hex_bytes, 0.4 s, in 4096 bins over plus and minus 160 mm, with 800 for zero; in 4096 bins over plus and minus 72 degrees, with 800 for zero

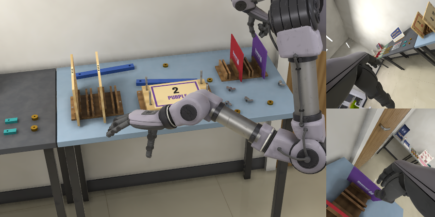R 362 1079 1992, -4 100 -7, 97 5 25, 16, tips 15 31 124, 22 63 125, 5 63 125, -11 40 66, -27 38 59. L -115 954 1153, -45 89 -11, 82 36 -45, 96, tips 15 12 123, 26 -105 124, 5 -106 125, -16 -106 122, -40 -102 103. Base. Camera 1264, -2 59 81, 100 3 0

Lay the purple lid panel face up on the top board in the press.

8678B97FC7C084987CD2F800800800800800800800800800800800800800800800800800800800800800000800800800800800800800800800800800800800800800800800800
